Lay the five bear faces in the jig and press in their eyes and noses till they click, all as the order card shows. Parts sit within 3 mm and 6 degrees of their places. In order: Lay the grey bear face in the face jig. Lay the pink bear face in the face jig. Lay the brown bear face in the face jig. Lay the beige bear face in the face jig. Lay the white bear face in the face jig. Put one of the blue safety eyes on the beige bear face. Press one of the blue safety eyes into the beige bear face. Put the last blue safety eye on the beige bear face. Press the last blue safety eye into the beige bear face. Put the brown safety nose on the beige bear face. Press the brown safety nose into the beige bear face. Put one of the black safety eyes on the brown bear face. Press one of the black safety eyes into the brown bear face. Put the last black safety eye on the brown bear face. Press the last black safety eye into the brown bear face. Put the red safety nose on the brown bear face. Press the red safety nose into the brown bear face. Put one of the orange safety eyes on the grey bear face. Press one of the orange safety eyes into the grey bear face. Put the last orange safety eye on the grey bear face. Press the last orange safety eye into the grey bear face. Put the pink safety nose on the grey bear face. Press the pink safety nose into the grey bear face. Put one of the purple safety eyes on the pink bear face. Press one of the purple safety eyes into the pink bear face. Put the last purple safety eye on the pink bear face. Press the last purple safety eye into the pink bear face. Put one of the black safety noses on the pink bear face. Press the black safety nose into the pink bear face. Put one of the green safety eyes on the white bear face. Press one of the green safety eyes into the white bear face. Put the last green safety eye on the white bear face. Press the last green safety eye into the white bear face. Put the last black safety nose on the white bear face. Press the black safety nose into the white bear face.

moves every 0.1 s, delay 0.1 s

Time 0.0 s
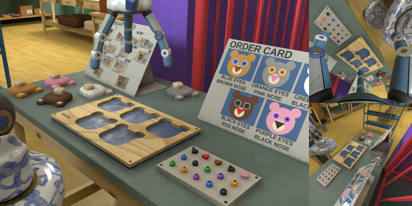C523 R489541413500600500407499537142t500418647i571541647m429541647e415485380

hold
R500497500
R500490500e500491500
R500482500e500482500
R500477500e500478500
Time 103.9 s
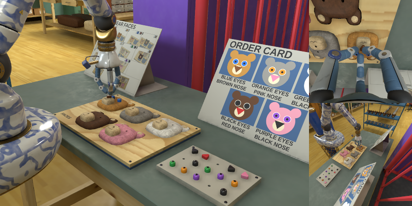C523 R461600520500600500474500596015t500484646i513508646m487508646e436483465

R530500453500512500500
R535503445500515500500
R536503443500518500500
R537503441499522500500
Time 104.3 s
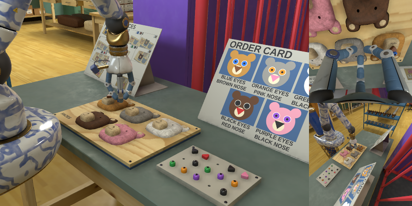C523 R474600502500600501491499600018t500483646i515508646m485509647e438480457

R537503441499524500500
R538503442499525500500
R537504442499526500500
R537503442499527500500
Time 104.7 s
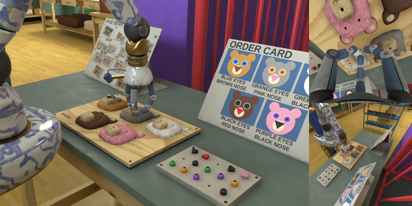C523 R490602477499600501527500596019t500483646i515509646m485509647e442479448

R537503442500528499500
R537504441500529499500
R537503441499529500500
R537503442499528500500
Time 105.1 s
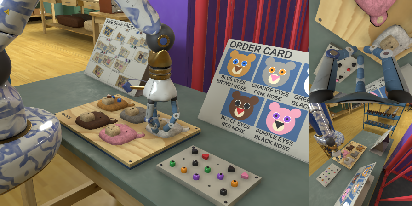C523 R507603452499600501564500577019t500483646i515509646m485509647e449482441

R536503443499526499500
R536503442499525499500
R537503442500525499500
R537504442500523499500
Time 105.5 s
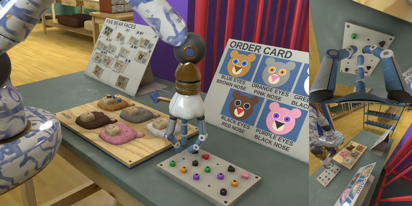C523 R523605427499600500589501546019t500483646i515508646m485509647e459489433

R535504445499520499500
R530503454499518499500
R523502464500514499500
R515501476500508499500
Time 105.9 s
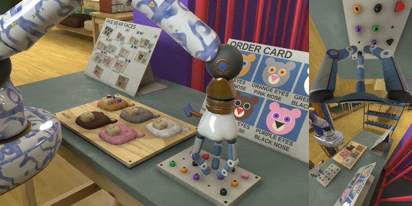C523 R538606406499600500598501518019t500483646i515508646m485509647e470500425

R509500486499504499500
R504500495
hold
R500500501500500500500
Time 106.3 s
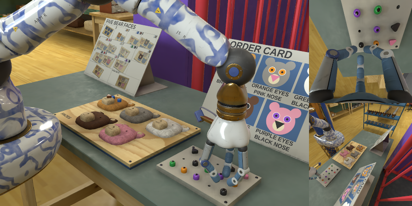C523 R541606401500600500599500513019t500483646i515508646m485509647e473505422

hold
hold
hold
R500503500
R500508500
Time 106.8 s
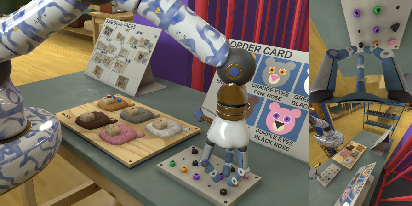C523 R541606401500600500599500513019t500483646i515508646m485509647e473505422

R500515500
R500520500
R500518501
R501511501
